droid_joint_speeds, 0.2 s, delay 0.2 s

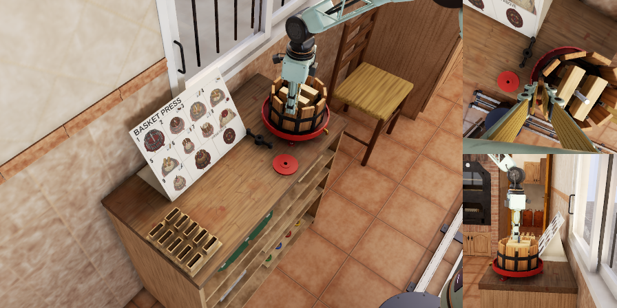R joints 8 45 90 0 45 -25, 879 -112 1033, 0 0 -100, 30 -95 0, 11. Torso joints 216. Camera 375 819 2051, 41 -47 -78, -77 -64 -1

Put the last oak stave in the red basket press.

[0.00, 0.00, 0.00, 0.00, 0.00, -0.01, 0.85, 0.000]
